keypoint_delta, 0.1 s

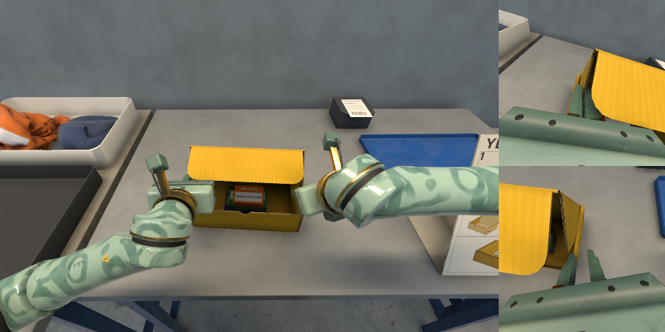R 133 393 296, -4 81 59, 95 -14 26, 22. L -120 377 338, 1 40 92, 100 -3 0, 3. Base. Head 0 46. Camera 515, 0 72 70, 100 0 0

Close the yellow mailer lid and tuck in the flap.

R524487516484514468487505497 L500501501504501501495501501 B500500500
